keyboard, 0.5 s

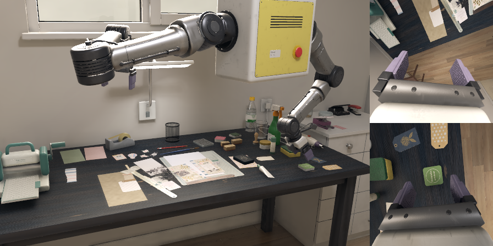R 551 592 1541, 53 82 21, 37 0 -93, 78. L -241 229 1285, -5 100 8, 97 7 -22, 94. Base. Camera 670, 0 28 96, 100 -1 0

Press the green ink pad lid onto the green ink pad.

R> d9 f10
